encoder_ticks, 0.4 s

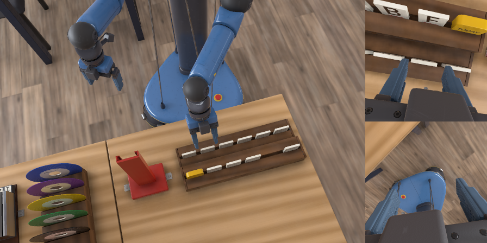R joints 5 -7 122 0 -110 7, 395 -241 203, 8 -1 -100, -21 -98 -1, 94. L joints -21 8 79 -17 -69 43, 548 99 84, 40 14 -91, 32 -95 0, 57. Torso joints 786. Base. Camera 910 124 1107, -39 -10 -92, -7 99 -8
2100,1970,3434,2048,796,2133,94,1807,2144,2948,1855,1266,2541,57,786,0,0,2048

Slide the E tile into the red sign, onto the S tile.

2100,1970,3433,2048,796,2133,94,1810,2147,2937,1856,1277,2538,57,786,0,0,2048
